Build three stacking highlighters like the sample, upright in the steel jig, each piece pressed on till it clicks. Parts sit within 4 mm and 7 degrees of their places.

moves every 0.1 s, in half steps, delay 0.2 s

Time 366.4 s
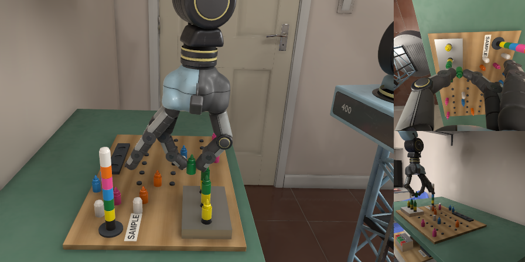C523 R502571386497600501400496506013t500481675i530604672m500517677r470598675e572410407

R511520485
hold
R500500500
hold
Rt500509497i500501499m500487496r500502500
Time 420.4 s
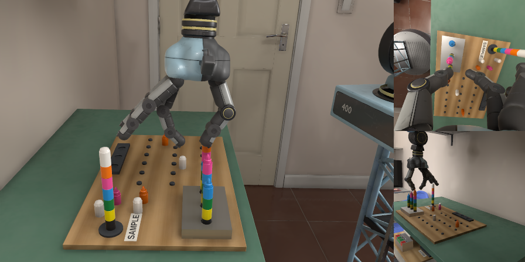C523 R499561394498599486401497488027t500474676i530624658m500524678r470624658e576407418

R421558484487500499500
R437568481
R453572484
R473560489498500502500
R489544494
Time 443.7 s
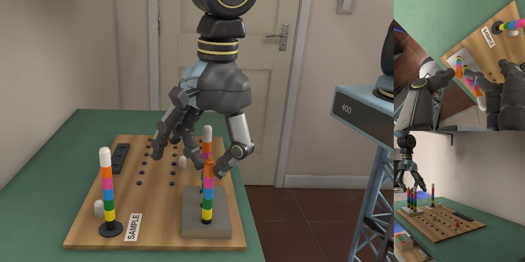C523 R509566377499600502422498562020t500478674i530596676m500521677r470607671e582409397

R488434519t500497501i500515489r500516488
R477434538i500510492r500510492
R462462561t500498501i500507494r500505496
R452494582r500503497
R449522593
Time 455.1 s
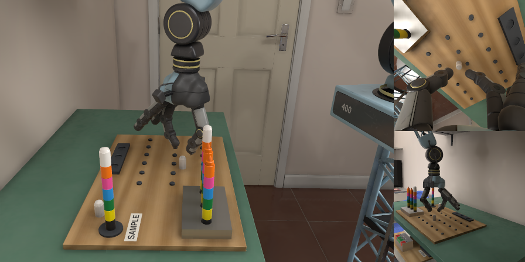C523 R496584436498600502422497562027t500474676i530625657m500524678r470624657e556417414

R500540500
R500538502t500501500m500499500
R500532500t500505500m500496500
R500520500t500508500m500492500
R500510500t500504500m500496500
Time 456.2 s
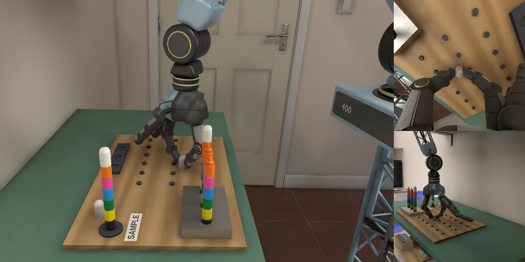C523 R495593436498600502422497562015t500480676i530624657m500518678r470624658e548423415

R499456494t500508498i500492506m500489496r500492506
R489434480500504500500i500492506r500492506
R479422462500508500500i500492505r500492506
R469426443500510500500i500492505r500492505
R466436428500510500500i500492505
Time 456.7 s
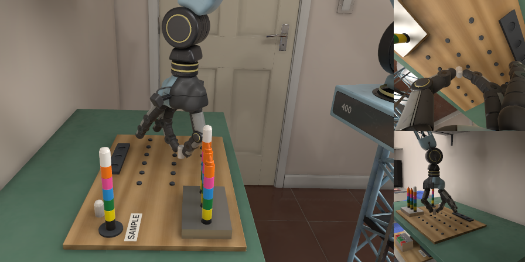C523 R493581432497600502424497564013t500481676i530611668m500517678r470612668e558417412

R474446416502510500500i500492505r500497502
R487452411502512500500i500492505r500495503
R511454412500510500500
R533454417498508500500r500498501
R551452425500506500500i500499500r500499500
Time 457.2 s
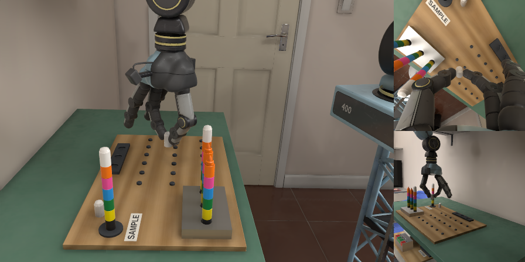C523 R488568413497600503430496571013t500481676i530600674m500517678r470604672e566414403

R560454430500506500500
R562456435r500498501
R561462444500502498500i500498501r500496502
R548474455
R534488468
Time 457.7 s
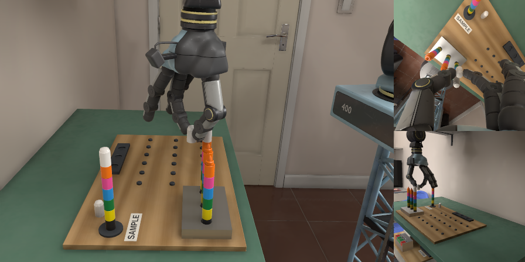C523 R502556394497600503433496574013t500481676i530598675m500517678r470601674e584407401

R515496484
Ri500499500r500498501
hold
hold
R500506500t500510496i500501499m500483493
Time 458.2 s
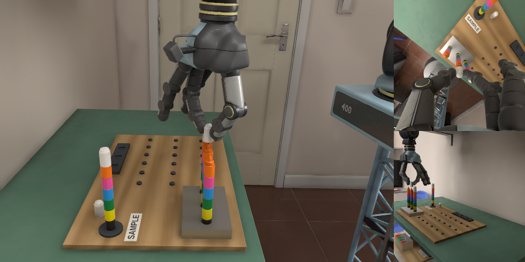C523 R508553389498600503434496575013t500481676i530595676m500517678r470598675e592404403

R500512500498502498500t500513494m500479491
R500518500t500514494m500478491
R500518502i500499500r500499500
R500516502t500513495i500499501
R500512500
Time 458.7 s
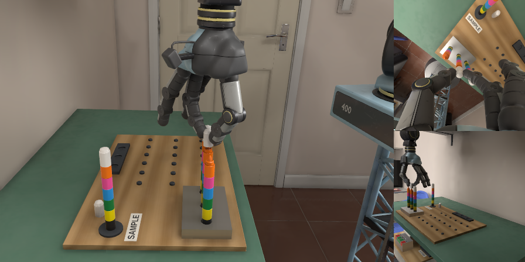C523 R508556389499600502434498575012t500482675i530596675m500517678r470597676e590405402

R500506500r500499500
hold
hold
R500508500t500521490i500502499m500466483r500502499
R500516500t500531483m500454470
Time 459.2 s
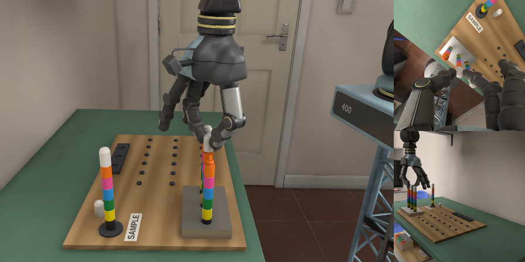C523 R508558389499600502434498575012t500482675i530595676m500517678r470595676e588406401

R500520500i500501499m500453470r500501500
R502524500m500453470
Ri500499500r500499501
R502520500t500530484
hold
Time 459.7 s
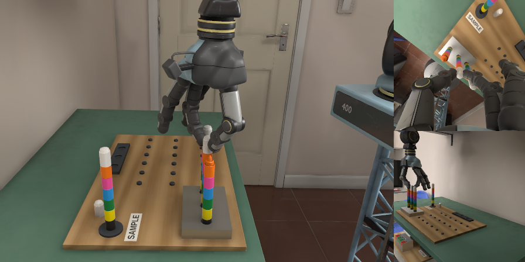C523 R508560389498600502434498575010t500483674i530595676m500517677r470596676e587406400

hold
R502508500
R502498500t500523489m500463480r500499500
R500498500t500508497m500486495
Rt500500499m500500501r500501500
Rt500500499m500501500r500501500
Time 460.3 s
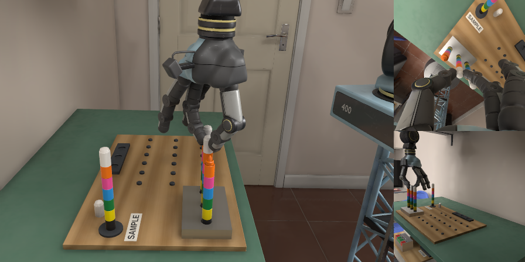C523 R508559389498600502434498575012t500482675i530595676m500517677r470594676e588406401

Rt500500499
Rm500500499
Rt500498500m500502500
Rt500495500i500510495m500505500r500509495
Rt500493501i500516491m500506500r500516491
Ri500517490r500521487
R500496500i500515490m500502501r500519487
R498478500i500512492
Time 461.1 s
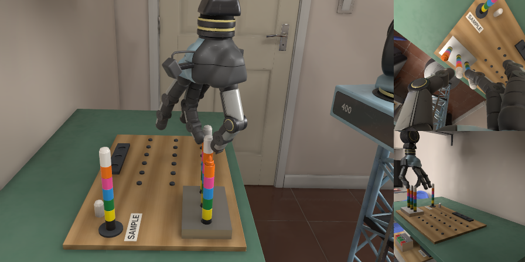C523 R508559389499600502434498575026t500475675i530609669m500524677r470610668e587406401

R492458502502502500500i500509494r500508493
R471456506503510497500i500507494e507500496
R447470511505518495500i500504496r500503497e478512476
R423498523505528493500i500503497r500504496e441528455
R411522534506534490500
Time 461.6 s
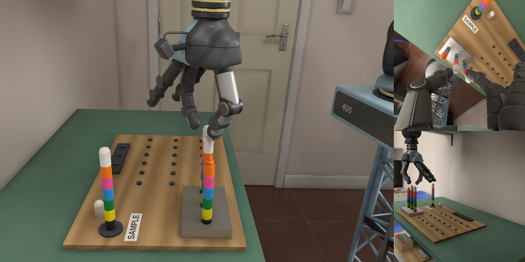C523 R503551390500600504439497579028t500474675i530622659m500525678r470621660e588406400

R407538543506536490500
R408544540506536490500r500505496
R410542540504536491500
R408542536504536491500
R407544522502536491500r500501499
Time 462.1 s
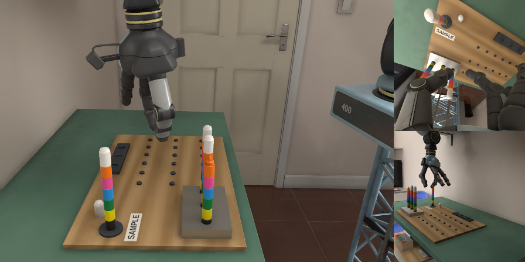C523 R480559400512599507467497595028t500474675i530625657m500525678r470624658e563420388

R409544505502536489500
R423544474502536489500
R439546446500536490500
R464556428500532492500
R483564432499528494500
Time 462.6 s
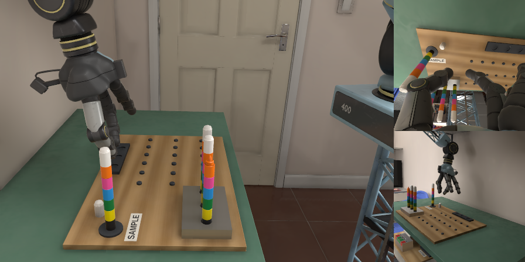C523 R458571397524597503500497600028t500474675i530625657m500525678r470625656e539442381

R494562452499520496500
R499546476
R500524492498502500500
R502508498
hold
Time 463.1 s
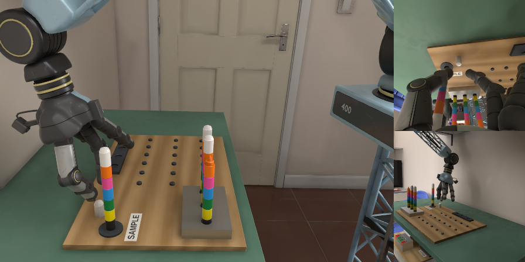C523 R456583387528596499514497599028t500474675i530625657m500525678r470625657e532452376

hold
R502514502
R502528502
R502538500500502500500
R500538498t500500501m500498500
R500530500t500504501m500494500
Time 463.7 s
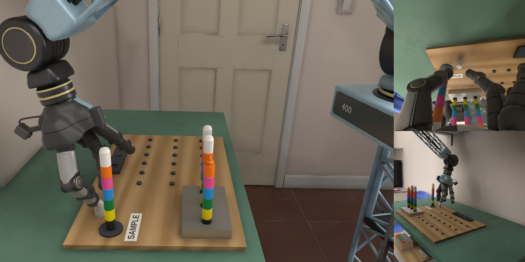C523 R456588387528596499514497599028t500474675i530625657m500525678r470625657e530455376

R500520502t500508501
R500508502t500505500m500494500
Rt500506500m500494500
Rt500503499m500496499r500499501
R500500500t500505498i500497503m500493497r500496503
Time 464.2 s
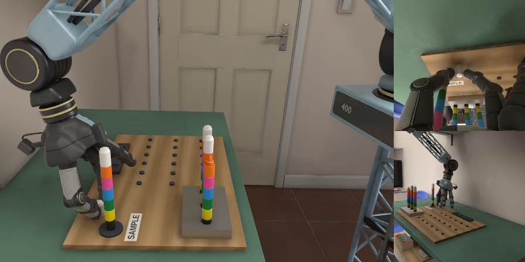C523 R456593387528596498515497599017t500479676i530625657m500519678r470625656e529457376

Rt500508497i500493506m500489495r500493506
R500498502i500493506m500488495r500493506
R501480504500498500500t500508497i500492506r500492506
R503462512500496500500i500492506r500492506
R508448535500486500500i500492506r500492506
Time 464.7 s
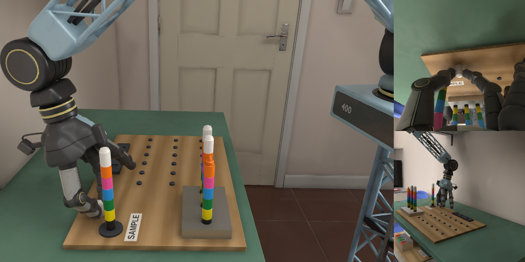C523 R456593387527596499515497599013t500480676i530618662m500516678r470619662e529457376

R517446560500476500500i500492505r500492505
R532448571500470500500i500492505r500492505
R549452563502468500500i500492505r500492505e538446516
R566456531502468500500i500492505r500492505e554442503
R577456498502468500500i500492504r500493504
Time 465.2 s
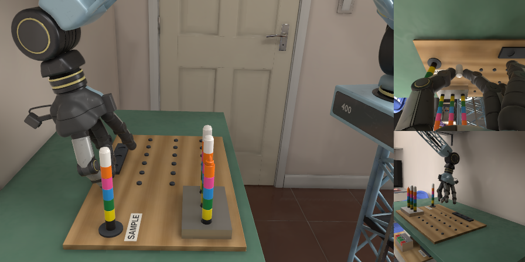C523 R461580399527596503497498600013t500481676i530607670m500516678r470606671e536444382

R583456470502468498500
R580454452502468498500i500495502
R577454438502468498500i500496502
R576452434502468500500
R576452434502470500500
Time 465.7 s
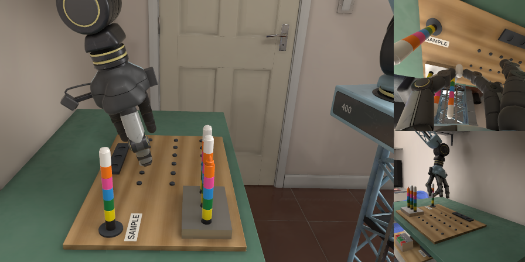C523 R481569395525596511469497595013t500481676i530597675m500516678r470599675e556428380

R575454439502472498500
R574456445500474498500
R573460451500478498500
R561468468500484498500
R544480484500490498500
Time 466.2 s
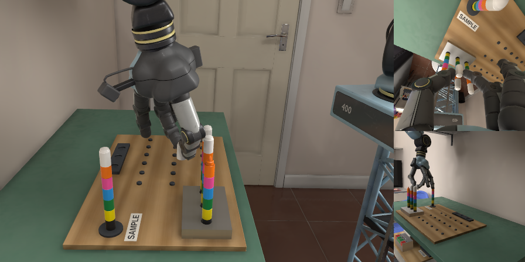C523 R498558381521596517447496585013t500481676i530594677m500516678r470599675e572418381

R521492495
hold
hold
hold
R500506502500500498500t500509497i500501499m500487495r500499500
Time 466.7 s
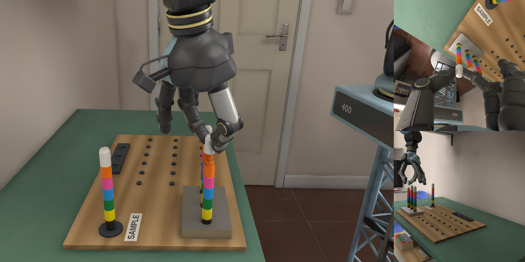C523 R508553376520596519440497580013t500481676i530594677m500516678r470599675e581413384

R501512504499500496500t500514495m500480492
R500518502t500514494m500479491r500499500
R500518502r500498501
R500514502r500497501
R500512500
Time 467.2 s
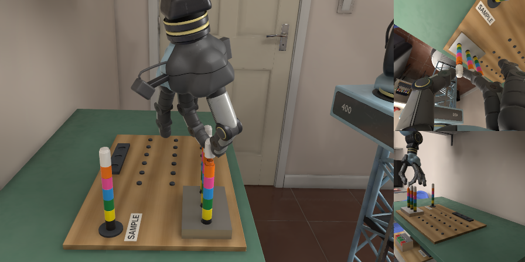C523 R508556377522596518440498580012t500481675i530595676m500516678r470597675e579415382

hold
hold
hold
hold
R500508500t500522490i500502499m500467483r500503499
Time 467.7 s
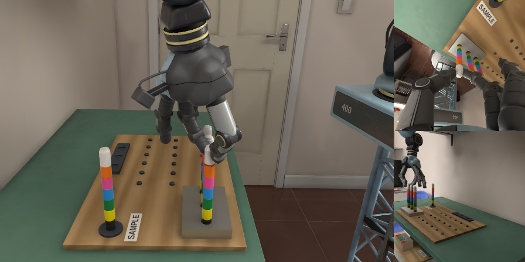C523 R508558377522596518440498580012t500482675i530595676m500516678r470594676e578415382

R500516500t500531483m500454471
R500520502t500532483i500501500m500453470r500501499
R500520502i500499501r500499500
R502520500m500453470
R502518500500500500500i500498501r500499501
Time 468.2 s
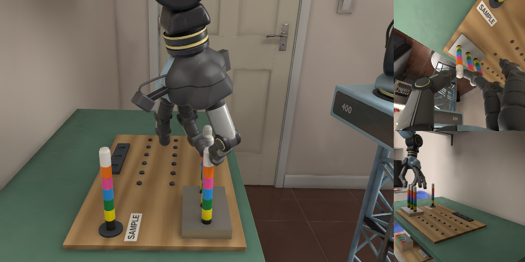C523 R508560377521596518440498580010t500483674i530597675m500516677r470596676e577416381

hold
R502518502
R502516502
R502508502
R502500502t500523489m500462480
R502498502t500508497m500486495
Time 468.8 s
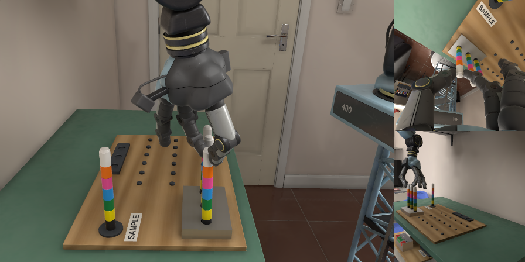C523 R508559377521596518440498580010t500483674i530595676m500516677r470595676e577416381

Rt500500499m500499500
Rt500500499m500501500
Rt500500499
hold
Rt500498500m500502500
Rt500494501i500510495m500505500r500510495
Rt500492501i500519490m500507500r500517491
Rt500494501i500520488m500505500r500519489
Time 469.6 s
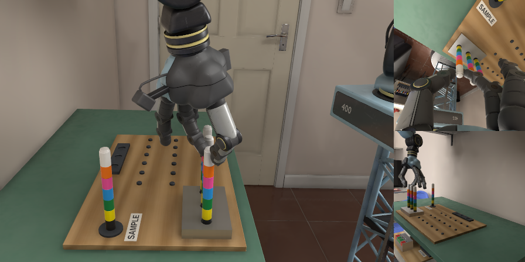C523 R508559377521596518440498580016t500480674i530595676m500519678r470595676e577416382

Rt500497501i500515489m500502500r500516489
Ri500511491r500512491
R500496500i500512490r500510492
R500478500r500507494
R504456501i500505496
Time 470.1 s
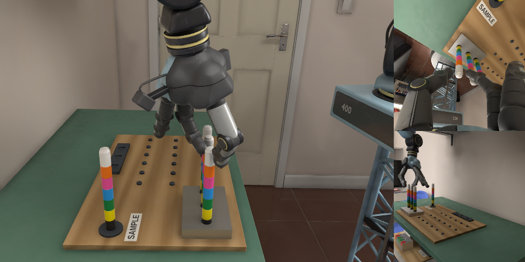C523 R508559377521596518440498580028t500473676i530615666m500525678r470617663e577416382

R523444509497500505500
R543444519492500510500t500498500m500502500
R559456528488500513500t500494500m500505500
R564468529488500513500t500491500m500509500e581458581
R566478529488500513500t500489500m500511500e577464583
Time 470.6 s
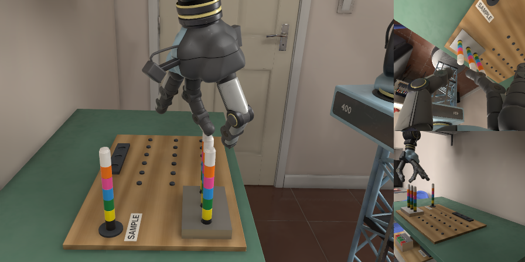C523 R513549379518597516440498580029t500473676i530624658m500525678r470624657e587409391

R565480527488500511500t500488500m500512500e574470594
R564482529490500510500t500488500m500512500
R562486530490500512500t500490500m500509500
R554488523492500510500t500493500m500506500
R545488521492500508500
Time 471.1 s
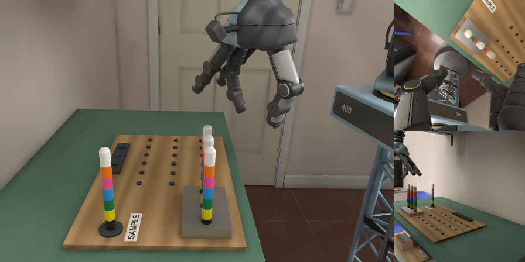C523 R531543386505600504440500580060t500458676i530624657m500541678r470624657e610399421

R525494511
R511498504
hold
hold
R500500502500500500500
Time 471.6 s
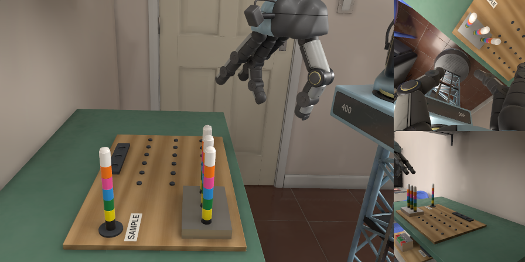C523 R539541390500600500440500580069t500453676i530624657m500545678r470624657e617398433

hold
hold
hold
hold
hold
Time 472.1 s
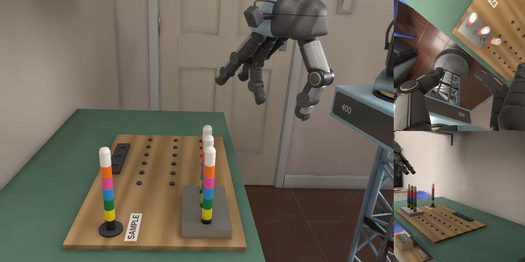C523 R539541390500600500440500580069t500453676i530624657m500545678r470624657e617398433

hold
hold
hold
hold
hold
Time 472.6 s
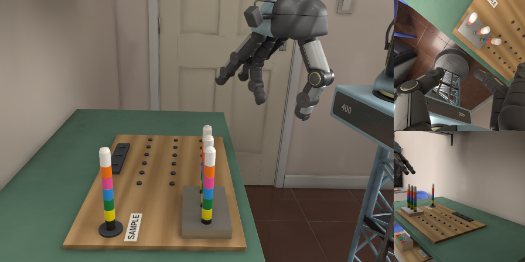C523 R539541390500600500440500580069t500453676i530624657m500545678r470624657e617398433

done
